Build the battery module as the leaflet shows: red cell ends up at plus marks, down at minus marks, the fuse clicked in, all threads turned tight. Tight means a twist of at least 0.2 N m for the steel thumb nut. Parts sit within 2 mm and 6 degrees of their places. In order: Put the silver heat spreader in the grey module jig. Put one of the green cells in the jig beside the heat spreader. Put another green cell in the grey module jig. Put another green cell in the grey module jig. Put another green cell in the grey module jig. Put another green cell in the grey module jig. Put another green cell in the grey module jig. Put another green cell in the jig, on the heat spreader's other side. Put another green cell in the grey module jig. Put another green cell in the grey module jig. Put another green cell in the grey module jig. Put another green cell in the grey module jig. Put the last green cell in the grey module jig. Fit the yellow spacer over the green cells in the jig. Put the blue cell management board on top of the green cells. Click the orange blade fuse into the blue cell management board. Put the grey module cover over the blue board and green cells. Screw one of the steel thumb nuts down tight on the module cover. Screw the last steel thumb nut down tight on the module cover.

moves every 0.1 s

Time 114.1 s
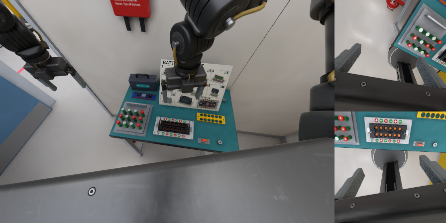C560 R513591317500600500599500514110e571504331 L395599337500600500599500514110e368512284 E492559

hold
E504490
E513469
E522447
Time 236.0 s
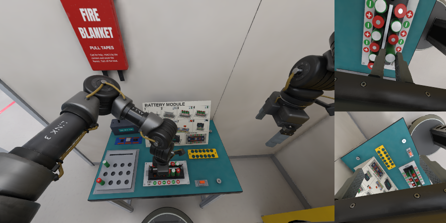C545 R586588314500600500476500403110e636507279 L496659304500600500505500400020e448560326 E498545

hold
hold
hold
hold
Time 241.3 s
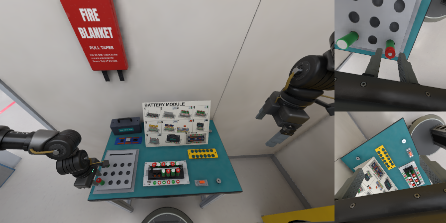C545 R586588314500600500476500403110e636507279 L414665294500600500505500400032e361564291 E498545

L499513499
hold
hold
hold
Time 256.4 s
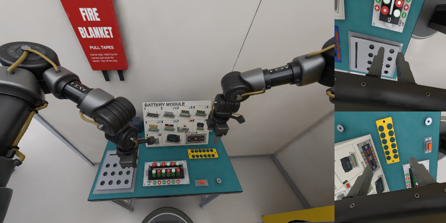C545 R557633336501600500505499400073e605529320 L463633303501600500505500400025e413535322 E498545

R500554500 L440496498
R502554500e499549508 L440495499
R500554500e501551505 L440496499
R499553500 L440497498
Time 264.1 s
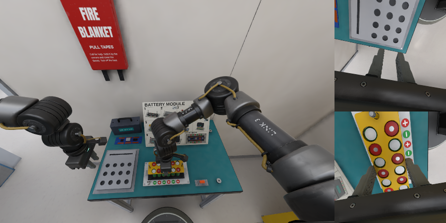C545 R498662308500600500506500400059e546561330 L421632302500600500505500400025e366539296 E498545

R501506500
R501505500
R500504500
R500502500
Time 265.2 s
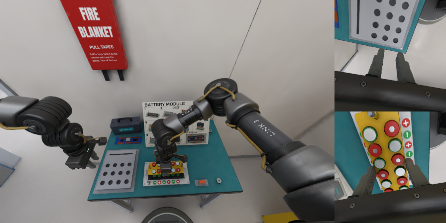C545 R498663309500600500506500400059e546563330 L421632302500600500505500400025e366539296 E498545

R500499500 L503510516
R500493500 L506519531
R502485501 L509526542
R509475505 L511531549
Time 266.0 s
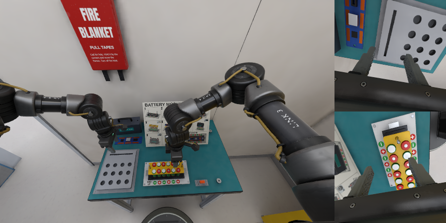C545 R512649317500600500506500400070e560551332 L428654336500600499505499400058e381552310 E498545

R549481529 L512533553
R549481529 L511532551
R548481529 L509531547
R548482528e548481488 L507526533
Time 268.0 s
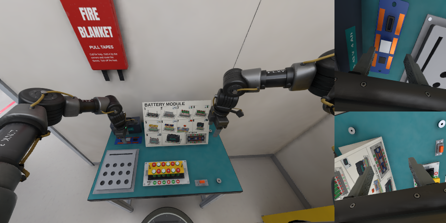C545 R561632347500600500505500400070e609536319 L432672358500600500505500400058e400566320 E498545

L501515499
L501519500
L501519501
L501517500
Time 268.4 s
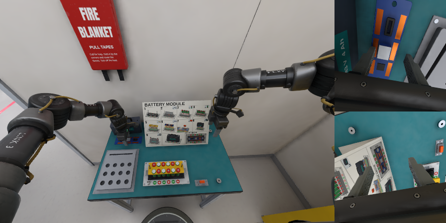C545 R561632347500600500505500400070e609536319 L432679358500600500505500400058e402571320 E498545

L500511500
hold
L500501500
hold
L500500500500500500460
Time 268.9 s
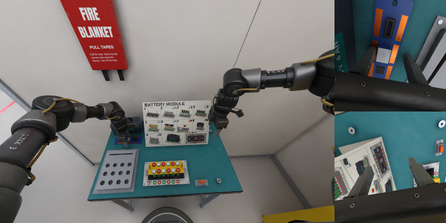C545 R561632347500600500505500400070e609536319 L432681358500600500505500400058e403573320 E498545

L500500500500500500460
L500500500500500500460
L500499499500500500461
hold
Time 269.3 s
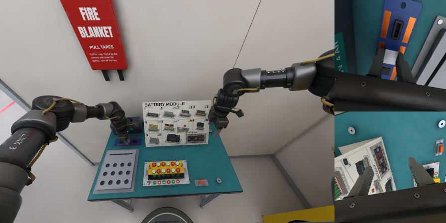C545 R561632347500600500505500400070e609536319 L432681358500600500505500400024e403573320 E498545

L500499500
hold
hold
L500496499
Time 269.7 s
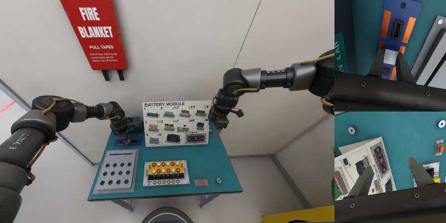C545 R561632347500600500505500400070e609536319 L432681358500600500505500400023e403573320 E498545

L500488497
L498474491
L497460483
L501452475e476463494
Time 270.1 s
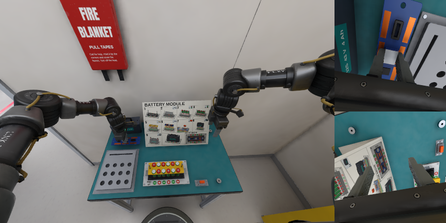C545 R561632347500600500505500400070e609536319 L432669353500600501505501400023e397566318 E498545

L511452469e483466496
L525460467e495473499
L540473467
L549483468
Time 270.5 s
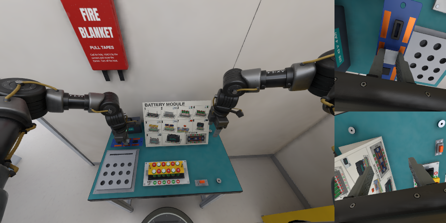C545 R561632347500600500505500400070e609536320 L443656341500600501505501400023e394556318 E498545

L554488468
L554488468
L553488468e542495514
L552488468e545495513
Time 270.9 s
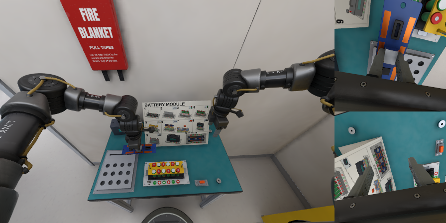C545 R561633347500600500505500400070e609536319 L464651328500600500505501400023e408555323 E498545

L553488469e549495511
L552489469e551494509
L553488469e558484506
L552489469e560485502
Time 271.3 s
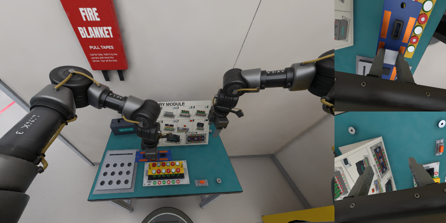C545 R561632347500600500505500400070e609536319 L485646316500600501505501400023e429551327 E498545

L550491470e556491499
L539498476e544500497
L521509488
L506514497
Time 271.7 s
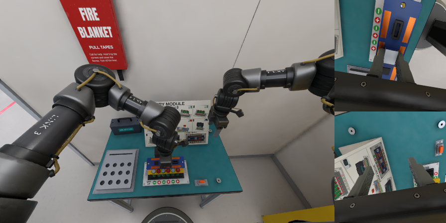C545 R561632347500600500505500400070e608536320 L498647309499600500505500400023e447550327 E498545

hold
hold
hold
hold
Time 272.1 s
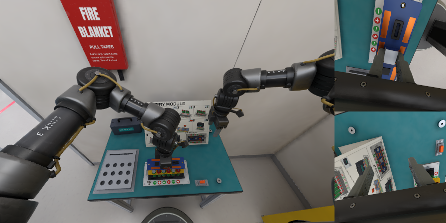C545 R561632347500600500505500400070e609536319 L498648309500600500505500400023e447552327 E498545

hold
hold
L499501500
L499503499
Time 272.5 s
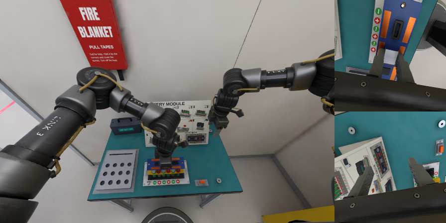C545 R561632347500600500505500400070e609536319 L498649308500600500505500400023e447552327 E498545

L500505498
L501505499
L501505500
L500506500
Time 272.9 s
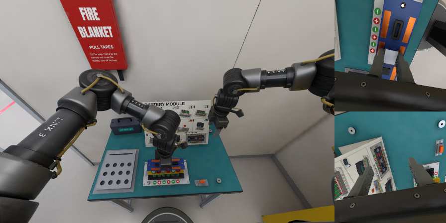C545 R561632347500600500505500400070e608536319 L498651308500600500505500400023e448554327 E498545

L500506499
L500506500
L500505500
L500505500
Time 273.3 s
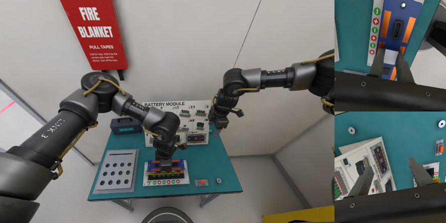C545 R561632347500600500505500400070e609536319 L498653308500600500505500400023e448556327 E498545

L500505499
L499506499
L499506499
L500506500
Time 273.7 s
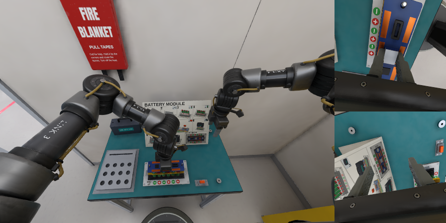C545 R561632347500600500505500400070e609536319 L498656308500600500505500400023e448558326 E498545

L500505500
L500505500
L500505500
L500506500
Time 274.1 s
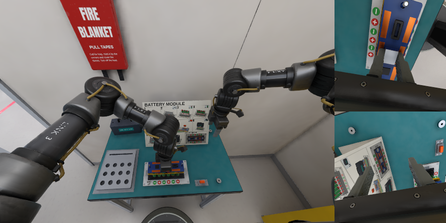C545 R561632347500600500505500400070e609536319 L498658308500600500505500400023e448560326 E498545

L500505499
L500505499
L500503500
L500502500
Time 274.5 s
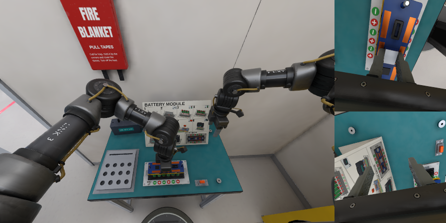C545 R561632347500600500505500400070e609536319 L498660308500600500505500400023e448562326 E498545

hold
hold
hold
L500500500
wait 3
R498504493500500500460 L500500500500500500511
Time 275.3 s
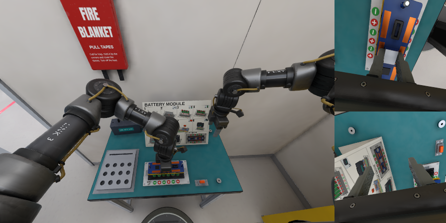C545 R561632347500600500505500400070e609536319 L498660308500600500505500400023e448562326 E498545

R496509485500499500460 L500499500
R492518472500499500460 L500493500
R489525463501499500466 L499486501500500500540
R486530455 L493477506500500500540
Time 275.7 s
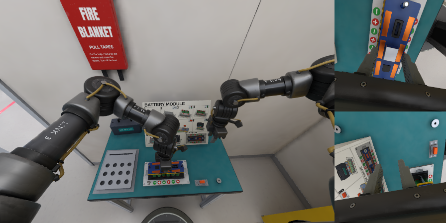C545 R558640335500600500506500400030e609540320 L498656309500600500505500400056e448560326 E498545

R485531452500499500500 L485472512500500500540
R485531451 L473477524500499500527
R485532452e483528510 L464486533
R485531453500499500500e478528511 L458493539
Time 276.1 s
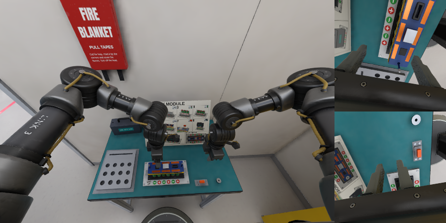C545 R552653316500600500507500400026e605551323 L487648319500600500506500400090e436552328 E498545

R485532453 L457493540500499500500
R486531453500499500500 L458493539
R488529456500499500500 L459493538500498500500
R492525470 L459493538e466489493
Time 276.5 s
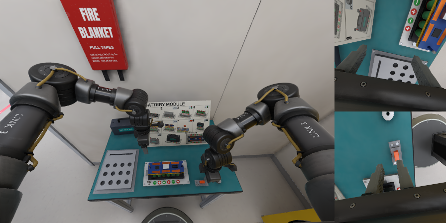C545 R547665298500600501509501400026e594565327 L470646334500600500508500400090e419549326 E498545

R495520484 L458493539e470489493
R498511495 L459494539500499500500e475492493
L458493540e477493493
L459494538501498500500
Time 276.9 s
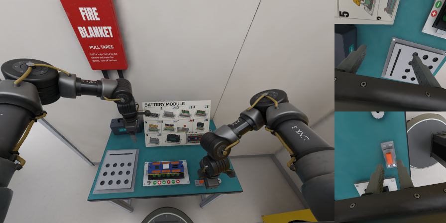C545 R546669296500600501509501400026e590571327 L453643350500600499509499400090e408545323 E498545

L459492539
R500500500 L458493539
L457493539500499501500
L458493539500498501500
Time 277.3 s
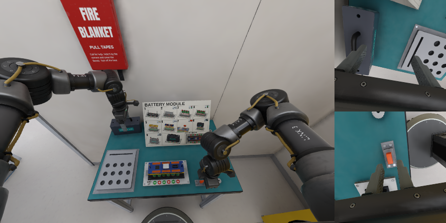C545 R546669296500600501509501400026e591571327 L437640365500600500511500401090e403544321 E498545

L460493539
L461494538
L464495534501499500500
L474501524
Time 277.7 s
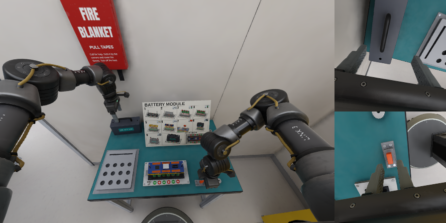C545 R546669296500600501509501400026e591571327 L421638380501600500512500401090e407545323 E498545

L485508514
hold
L499504501
hold
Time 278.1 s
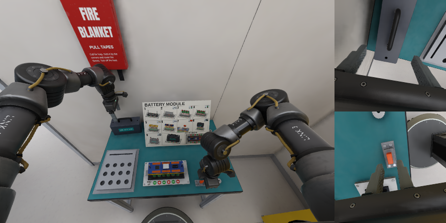C545 R546669296500600501509500400026e591571327 L419640382500600500512500401090e409548324 E498545

hold
R501506500500501500500
R501512500499502500500
R501518500499503500500
